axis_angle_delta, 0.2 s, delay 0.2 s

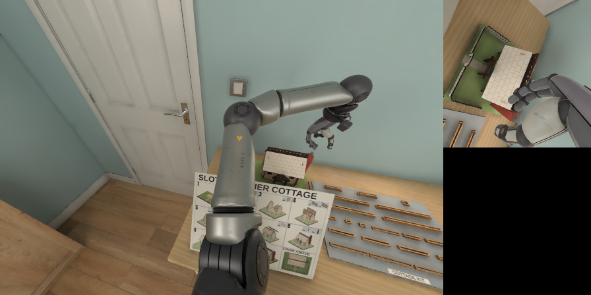R -159 -563 312, -51 7 -86, 74 -48 -47, 30, tips 12 18 105, 20 60 105, 5 61 106, -8 34 55. Base. Head -75 40. Camera 72 -85 641, 20 -74 -64, -96 -27 0

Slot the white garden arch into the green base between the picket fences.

done
